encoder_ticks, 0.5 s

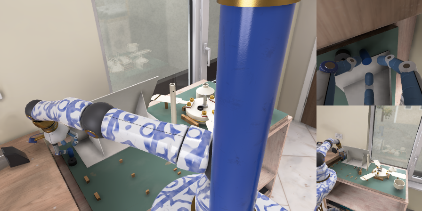R joints -31 79 -24 30 5 66 71, 715 217 86, 24 -24 -94, 66 -66 34, 35, tips 0 -26 146, 22 13 147, -22 13 147. Torso joints 570. Base. Camera -173 320 733, 71 -47 -52, -58 -81 -8
1696,2948,1775,2388,2103,2797,2853,35,0,-26,146,22,13,147,-22,13,147,570,0,0,2048

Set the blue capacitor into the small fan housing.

1697,2961,1776,2385,2103,2785,2857,35,0,-26,146,23,13,147,-22,13,147,570,0,0,2048
